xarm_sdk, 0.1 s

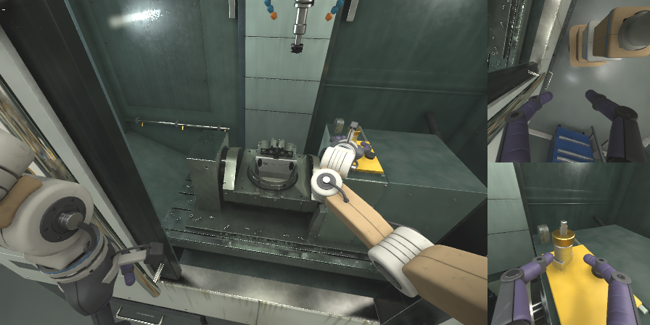R 578 -531 1220, 61 -75 -26, -77 -64 2, 47, tips 0 -32 146, 0 32 147. L 264 131 1232, 0 0 -100, -100 -2 0, 52, tips 0 35 146, 0 -34 147. Base. Head -15 40. Camera 98 -22 1627, 74 -20 -64, -26 -97 0
right.set_servo_cartesian([577.6, -530.7, 1219.6, 175.7, -74.7, -46.2])
right.set_gripper_position(320)
right.move_thumb(0.0, -32.4, 145.7)
right.move_index(0.0, 31.6, 146.8)
left.set_servo_cartesian([263.6, 130.7, 1231.7, -179.9, -0.1, -89.1])
left.set_gripper_position(353)
left.move_thumb(0.0, 35.1, 146.1)
left.move_index(0.0, -33.9, 146.5)
base.move(0.0, 0.0, 0.0)
head.move(-15.0, 39.9)

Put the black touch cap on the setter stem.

right.set_servo_cartesian([561.6, -542.3, 1220.1, 174.2, -66.9, -38.3])
right.set_gripper_position(319)
right.move_thumb(0.0, -32.2, 145.7)
right.move_index(0.0, 31.5, 146.9)
left.set_servo_cartesian([263.3, 129.6, 1231.9, -179.9, 0.0, -89.1])
left.move_thumb(0.0, 34.8, 145.8)
left.move_index(0.0, -34.7, 146.6)
base.move(0.1, 0.0, 0.0)
